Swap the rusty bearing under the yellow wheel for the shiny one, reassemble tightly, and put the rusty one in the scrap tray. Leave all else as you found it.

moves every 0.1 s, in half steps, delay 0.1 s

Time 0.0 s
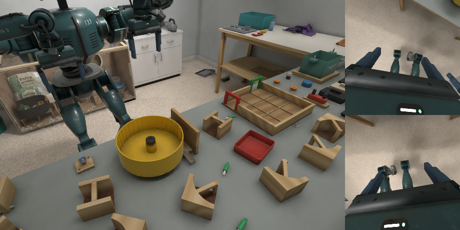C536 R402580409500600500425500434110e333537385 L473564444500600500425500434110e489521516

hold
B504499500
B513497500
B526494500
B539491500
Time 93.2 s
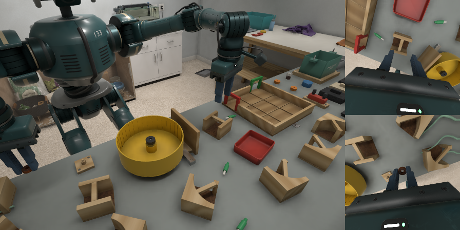C536 R414587321500600500406500467020e342547331 L540580383500600500433500426046e521534456

hold
hold
B502502502
B507508506
B515515512
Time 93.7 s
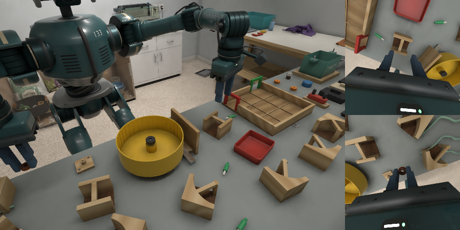C536 R416586321500600500406500467020e345547331 L541580384501600500434500425046e523534457

B523523518
B528529523
B530533526
B531534527
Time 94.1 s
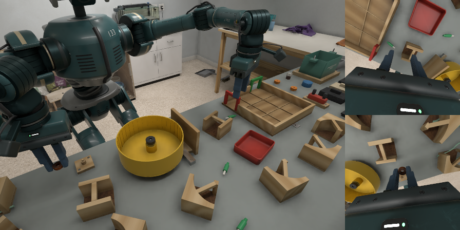C536 R440587322500600500408500461020e368547327 L561580393500600500438500421046e538534464

B530532525
B526527521
B520521517
B512513511
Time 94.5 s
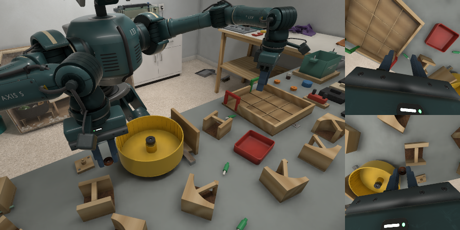C536 R466587325500600500411500455020e393547325 L582581403500600500444500417046e553534473

hold
hold
R501500501 B500500500
R529500510499494499500
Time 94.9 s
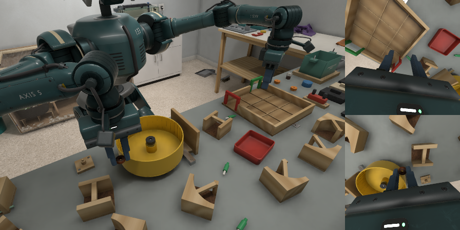C536 R468586325500600500411500454020e395547325 L583580405500600500444500417046e555534474

R561500522497486497500
R586502531494482495500
R599502538494478492500
R607500541494476492500
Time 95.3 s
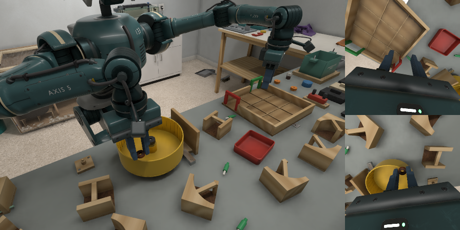C536 R482587330503600497416501445020e406546324 L583580405500600500444500417046e555534474

R610500541494476492500e595488513
R610502541494478492500
R607500541494478492500
R609500542494476492500
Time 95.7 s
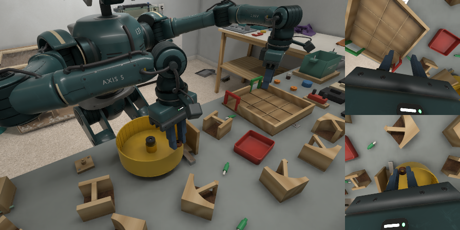C536 R508587340509599495428503430020e431544328 L584580405500600500444500417046e555534474

R609500539494476492500
R610502541494476492500e589494546
R609500539494476492500e585490553
R610498541493476490500
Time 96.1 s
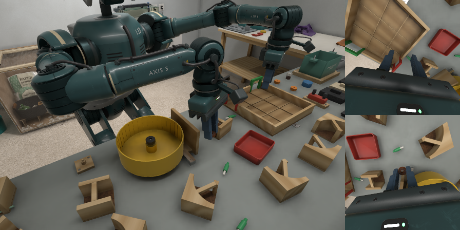C536 R531587349515599493442504419020e450543338 L584580405500600500444500417046e555534474

R610498541493478490500
R610500541493476490500
R609504539494476492500
R594528534494476492500
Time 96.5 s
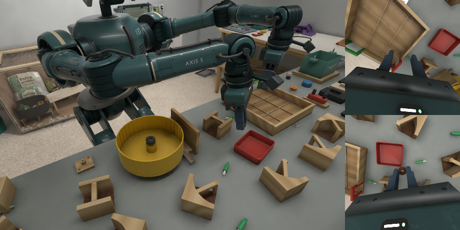C536 R554588357522597493457503410020e468544355 L584580405500600500444500417046e555534474

R574554526493478490500
R546568513494480492500
R519562504497486494500
R503538497498492496500
